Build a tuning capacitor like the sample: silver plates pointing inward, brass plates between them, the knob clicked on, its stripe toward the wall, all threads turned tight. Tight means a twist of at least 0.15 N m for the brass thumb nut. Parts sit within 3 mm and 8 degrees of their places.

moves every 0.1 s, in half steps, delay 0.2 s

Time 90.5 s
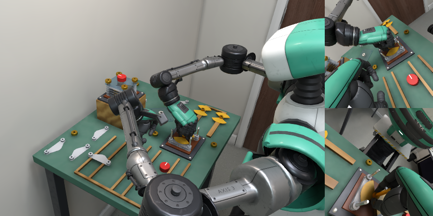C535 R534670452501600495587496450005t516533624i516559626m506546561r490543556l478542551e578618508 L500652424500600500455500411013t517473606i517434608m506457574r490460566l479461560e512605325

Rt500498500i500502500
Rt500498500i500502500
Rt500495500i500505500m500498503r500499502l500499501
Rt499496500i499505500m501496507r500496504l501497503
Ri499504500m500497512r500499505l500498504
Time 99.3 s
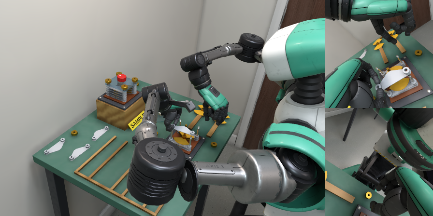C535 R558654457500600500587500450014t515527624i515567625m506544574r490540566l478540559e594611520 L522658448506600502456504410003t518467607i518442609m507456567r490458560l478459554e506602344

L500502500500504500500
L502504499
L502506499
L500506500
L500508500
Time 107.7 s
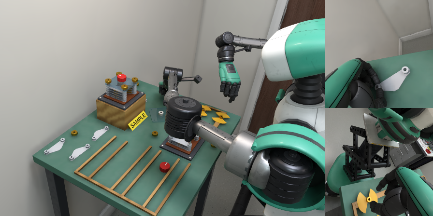C535 R579654496500600500526500404014t515527624i515567625m506544574r490540566l478540559e650613526 L522678518500600500504500400002t518467606i519442608m507457572r490460563l479461557e524620411

L500472500m500500497l500499498e499502496
L499470498m500500497r500499498e497496499
L501474497m500499498
L500480500r500499500
L500488500
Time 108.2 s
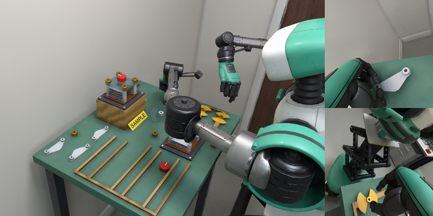C535 R579654496500600500526500404014t515527624i515567625m506544574r490540566l478540559e650613526 L522672518500600500504500400002t517467606i518441608m507457568r490460560l479460555e523619410

hold
hold
hold
L502490489500504500500
L503480473500506500500
L506466447500512500500
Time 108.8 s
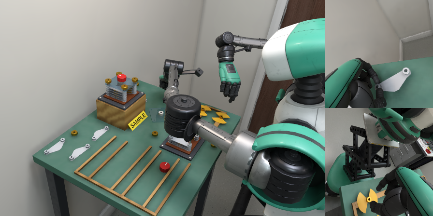C535 R579654496500600500526500404014t515527624i515567625m506544574r490540566l478540559e650613526 L522671518500600500503500400003t517467606i518441608m507456567r490459561l479460555e523618409

L508458424501518497500
L510456407501524497500
L511460400501526497500i501504498e449488410
L513468397500528496500r500499499e457492409
L512474395499530496500t501497499i501505498m500500499r500499498l500499499
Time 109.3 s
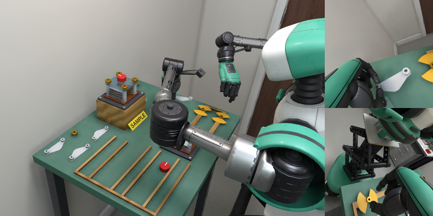C535 R579654496499600500526500404014t515527624i515567625m506544574r490540566l478540559e650613526 L525662501500600502488502401003t517467606i518441608m507456567r490459561l479460555e510614390

L511482393499530496500m500500498l500499498
L512488395499528496500t501496498i501506497m500500497r500499498
L511496404499524496500t500496498r499499498l500499498
L510502417499520496500m500499498r499499498
L507506440499514496500e497506448
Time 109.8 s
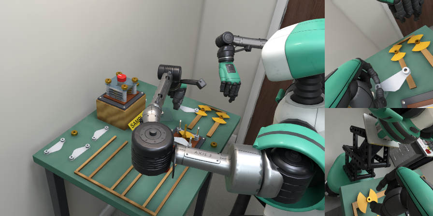C535 R579654496499600500526500404014t515527624i515567625m506544574r490540566l478540559e650613526 L528656474503600502464503407003t518467606i519442608m507456565r490458558l478459553e503616366

L506506464499508498500
L504504483t500497498i501505497
L502502495t500498499i500503498m500500501
Lt500499499m500501502r500501502l501501501
Lm500501503l501501502
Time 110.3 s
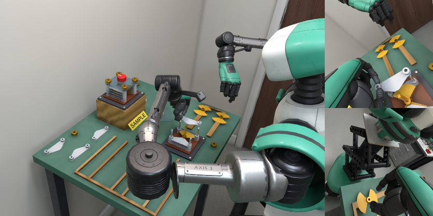C535 R580654496499600500526500404014t515527624i515567625m506544574r490540566l478540559e650613526 L530658462504600502457503410003t518467606i519442608m507455563r490457557l478458552e503617358

Lm500501503r500501503
L500502500500504500500
L500506500
L500508500
L500506500502502499500
